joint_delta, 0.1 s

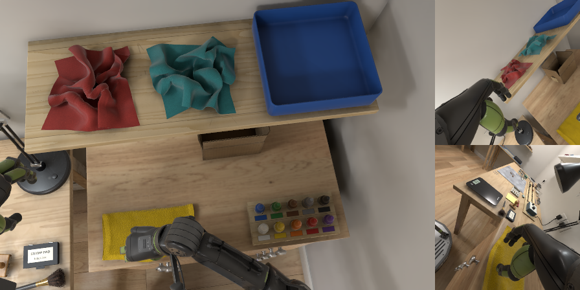R joints 39 20 -44 104 62 -83 -29, 412 1 66, 1 0 -100, 8 100 0, 48, tips 15 15 124, 24 78 125, 6 78 125, -10 40 66, -22 39 60. L joints 99 39 -53 105 71 -95 39, 500 135 442, 21 -3 -98, -92 34 -21, 48, tips 15 -15 124, 24 -78 125, 6 -78 125, -9 -41 66, -21 -39 60. Torso joints 469. Base. Camera 339 -149 1044, 31 -6 -95, -16 -99 1

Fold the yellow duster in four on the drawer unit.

R500500500500500500501499t500501499i500500500m500500500r500500500l500500500 L500500500500500500500501t500500500i500500500m500500501r500500500l500500499 B501500500
